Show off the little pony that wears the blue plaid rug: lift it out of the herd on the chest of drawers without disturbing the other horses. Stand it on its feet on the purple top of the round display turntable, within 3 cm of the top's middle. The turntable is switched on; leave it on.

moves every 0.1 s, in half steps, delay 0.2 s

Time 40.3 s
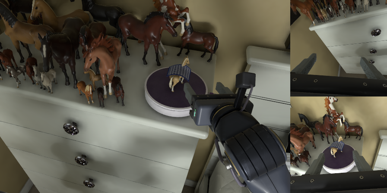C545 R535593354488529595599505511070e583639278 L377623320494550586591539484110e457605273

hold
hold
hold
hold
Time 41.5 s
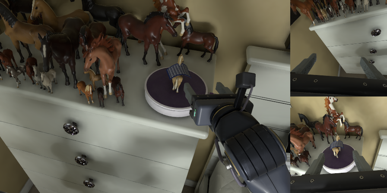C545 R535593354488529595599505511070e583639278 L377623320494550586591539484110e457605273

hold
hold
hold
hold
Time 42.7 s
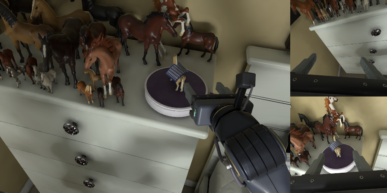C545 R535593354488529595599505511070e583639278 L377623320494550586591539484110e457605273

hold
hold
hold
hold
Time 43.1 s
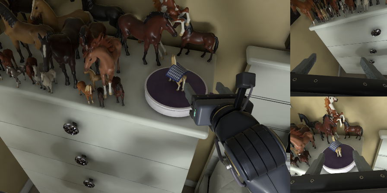C545 R535593354488529595599505511070e583639278 L377623320494550586591539484110e457605273

hold
hold
hold
hold
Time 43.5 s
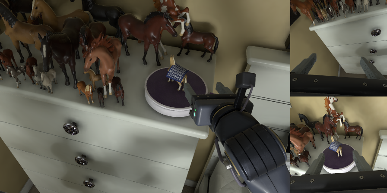C545 R535593354488529595599505511070e583639278 L377623320494550586591539484110e457605273

hold
hold
hold
hold
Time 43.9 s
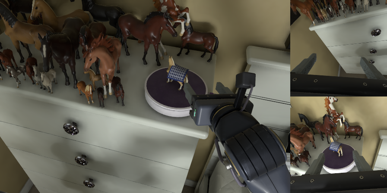C545 R535593354488529595599505511070e583639278 L377623320494550586591539484110e457605273

hold
hold
hold
hold
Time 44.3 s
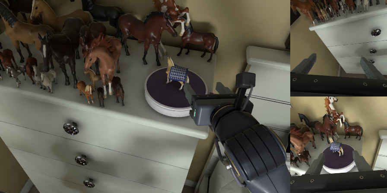C545 R535593354488529595599505511070e583639278 L377623320494550586591539484110e457605273

hold
hold
hold
hold
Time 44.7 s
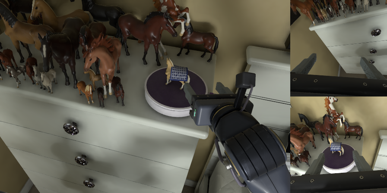C545 R535593354488529595599505511070e583639278 L377623320494550586591539484110e457605273

hold
hold
hold
hold
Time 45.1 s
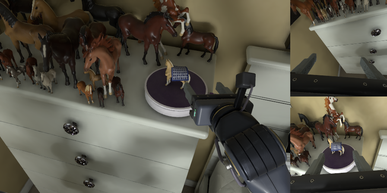C545 R535593354488529595599505511070e583639278 L377623320494550586591539484110e457605273

hold
hold
hold
hold
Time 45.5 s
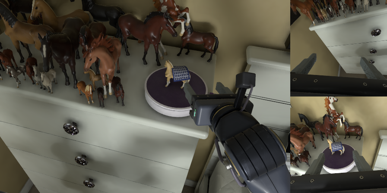C545 R535593354488529595599505511070e583639278 L377623320494550586591539484110e457605273

hold
hold
hold
hold
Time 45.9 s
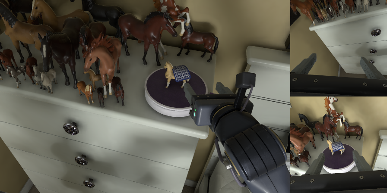C545 R535593354488529595599505511070e583639278 L377623320494550586591539484110e457605273

hold
hold
hold
hold
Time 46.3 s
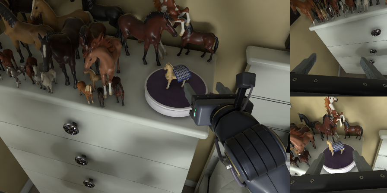C545 R535593354488529595599505511070e583639278 L377623320494550586591539484110e457605273

hold
hold
hold
hold
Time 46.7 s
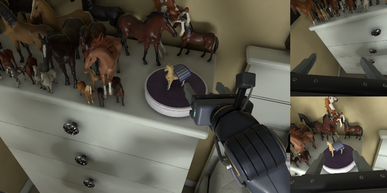C545 R535593354488529595599505511070e583639278 L377623320494550586591539484110e457605273

hold
hold
hold
hold
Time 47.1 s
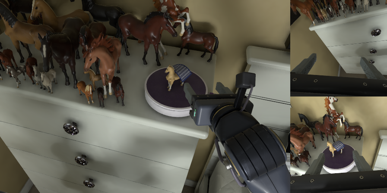C545 R535593354488529595599505511070e583639278 L377623320494550586591539484110e457605273

hold
hold
hold
hold
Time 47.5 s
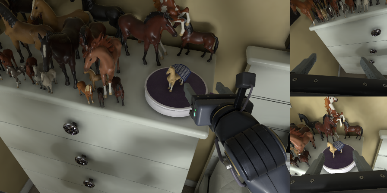C545 R535593354488529595599505511070e583639278 L377623320494550586591539484110e457605273

hold
hold
hold
hold
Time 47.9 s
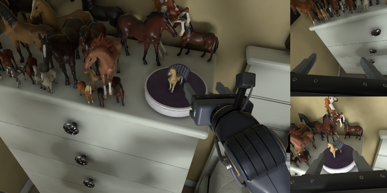C545 R535593354488529595599505511070e583639278 L377623320494550586591539484110e457605273

hold
hold
hold
hold
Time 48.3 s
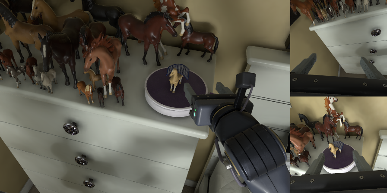C545 R535593354488529595599505511070e583639278 L377623320494550586591539484110e457605273

hold
hold
hold
hold
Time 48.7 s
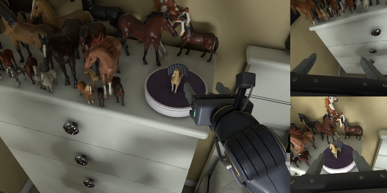C545 R535593354488529595599505511070e583639278 L377623320494550586591539484110e457605273

hold
hold
hold
hold
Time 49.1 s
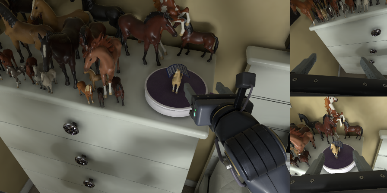C545 R535593354488529595599505511070e583639278 L377623320494550586591539484110e457605273

done
